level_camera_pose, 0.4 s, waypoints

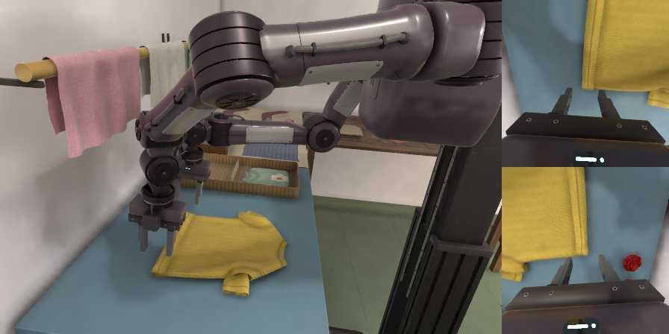R -160 474 829, -9 100 1, -99 -9 11, 50. L -187 474 595, -9 100 1, 99 9 -11, 49. Base. Camera 547, 2 40 91, 100 -6 0
R460619457491600501401491511050 L453618399491600501599509489049 B500500500

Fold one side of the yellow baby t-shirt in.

R460618457490599501401489511050 L453617399490599501599510489049
